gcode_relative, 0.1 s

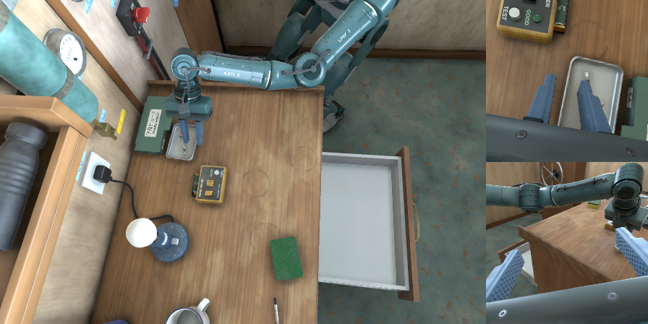R 435 -92 1052, 12 98 -14, 96 -7 28, 110. L 677 180 913, 40 36 -84, 67 -75 0, 27. Camera 729 597 1676, -14 -33 -93, -78 62 -11

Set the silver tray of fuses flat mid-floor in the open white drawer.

T2 G91 G1 X0.0 Y0.0 Z0.0 A0.0 B0.0 C0.0 S22.4
